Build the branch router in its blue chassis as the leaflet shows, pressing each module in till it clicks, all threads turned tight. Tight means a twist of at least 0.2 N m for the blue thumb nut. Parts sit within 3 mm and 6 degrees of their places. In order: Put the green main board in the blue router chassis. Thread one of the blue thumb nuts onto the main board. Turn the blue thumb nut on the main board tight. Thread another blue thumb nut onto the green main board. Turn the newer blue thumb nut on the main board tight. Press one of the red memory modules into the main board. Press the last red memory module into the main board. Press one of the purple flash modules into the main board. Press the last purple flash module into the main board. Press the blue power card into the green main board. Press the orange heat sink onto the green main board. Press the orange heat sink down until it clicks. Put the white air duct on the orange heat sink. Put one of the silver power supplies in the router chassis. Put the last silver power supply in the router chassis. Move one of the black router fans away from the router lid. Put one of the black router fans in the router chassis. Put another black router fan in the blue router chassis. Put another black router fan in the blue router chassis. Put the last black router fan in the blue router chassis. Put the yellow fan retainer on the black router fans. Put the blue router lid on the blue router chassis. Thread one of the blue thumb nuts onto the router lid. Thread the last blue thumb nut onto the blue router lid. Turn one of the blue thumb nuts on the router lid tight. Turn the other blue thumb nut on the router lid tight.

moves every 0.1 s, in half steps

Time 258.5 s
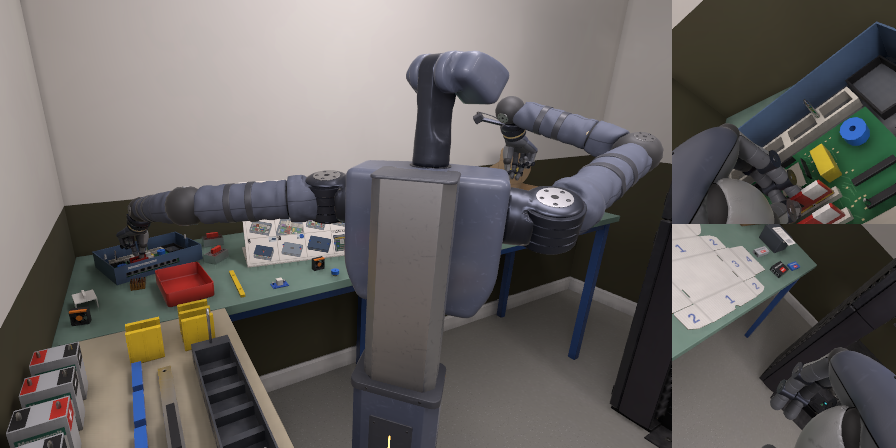C518 R636555542499600500576500565029t515525624i524569625m507569625r490540566l479539560e667528466 L341624543494600508574509433000t515457624i523446625m506446624r490457556l478458551e414561467

L498538500t507457471i494524488
L498544500
L498540502
L498540500
R489498507 L498534502
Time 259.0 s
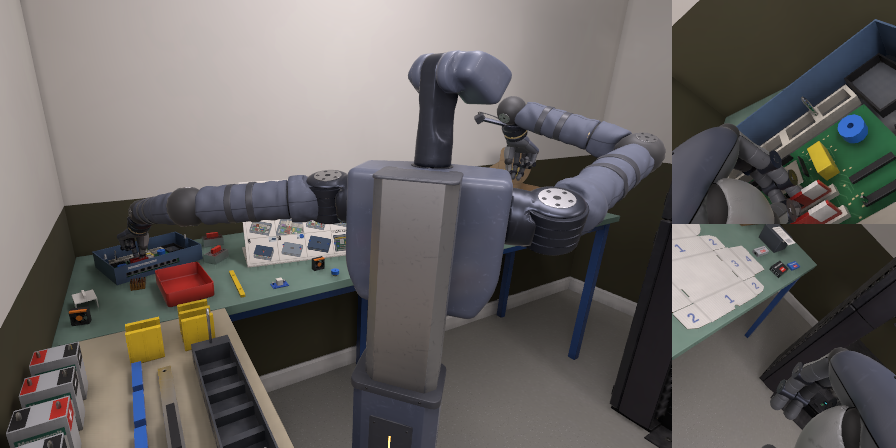C518 R636555541499600501576501565029t515525624i524569625m507569625r490540566l479539560e667528467 L341625543494599508574510433000t515457624i524446625m506446624r490457556l478458551e414562467

L498522502
L498510502
L500498502
R494500506 L500494500
R498500502 L500494500
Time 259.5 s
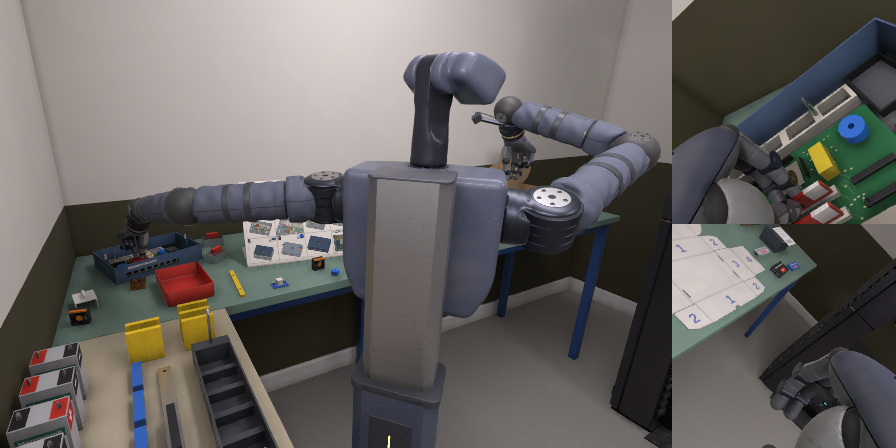C518 R635555542499600500576500565029t515525624i524569625m507569625r490540566l479539560e667528466 L341625543495600506574508433000t516457624i524446626m506446625r490457556l478458551e414561466

hold
hold
hold
Lt503475489i496512495m499512494
Lt500499500i500500501m500501500
Lt500501500i500498500m500499500
